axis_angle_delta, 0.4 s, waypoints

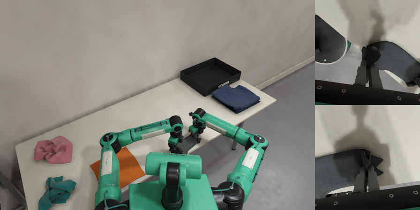R 642 -285 870, 0 0 -100, 43 -90 0, 5. L 509 -109 959, 0 0 -100, 84 -54 0, 7. Base. Camera -327 80 2039, 75 -8 -65, -14 -99 -3

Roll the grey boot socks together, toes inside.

right position: 0.1 -0.2 -0.1; rotation: 0.01 -0.01 1.00 0.2; gripper: 0.0
left position: 0.7 0.8 -0.2; rotation: 0.02 0.04 -1.00 3.1; gripper: 0.6
base: 0.0 0.0 0.0
